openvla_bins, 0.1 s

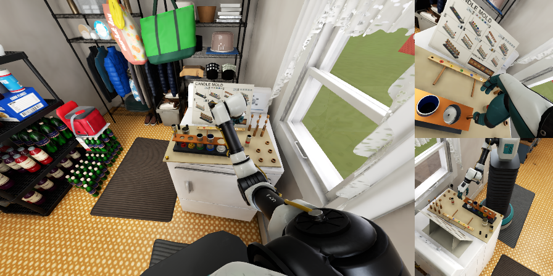R 125 -59 737, 0 72 69, 30 -66 69, 52, tips 15 13 124, 24 80 125, 7 80 125, -10 40 66, -21 39 60. Base. Head -26 43. Camera 1558, 0 -73 -69

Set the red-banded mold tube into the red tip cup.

145 128 131 128 135 135 139 128 128 128 128 128 128 128 128 128 128 128 128 128 128 128 128 128 128 128 128
